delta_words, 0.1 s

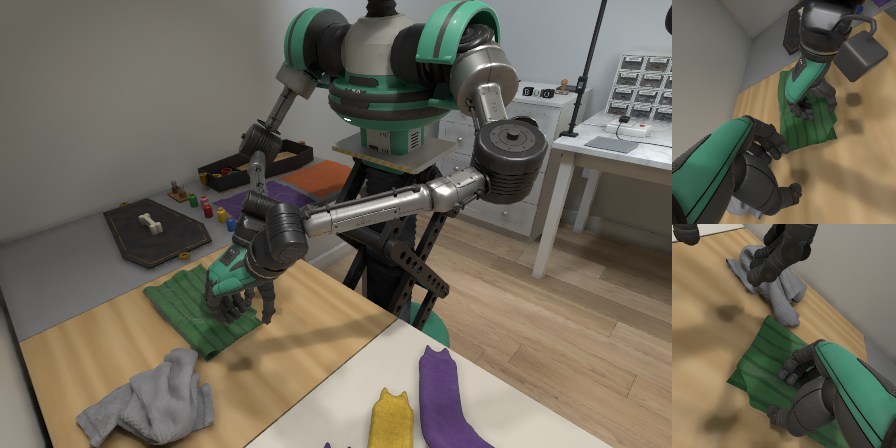R -236 552 626, 1 100 1, -72 1 -69, 33, tips 15 23 124, 21 71 125, 4 71 125, -13 71 122, -28 73 110. L -167 462 506, 0 100 0, 90 0 -43, 40, tips 15 -19 124, 21 -74 125, 4 -74 125, -13 -75 122, -28 -77 109. Base. Camera 1330, -2 50 87, 100 5 0

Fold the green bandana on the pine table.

R down 3 open 1t500500500i500500500m500500500r500500500l500500500 L open 1t500500500i500500500m500500500r500500500l500500500 B500500500
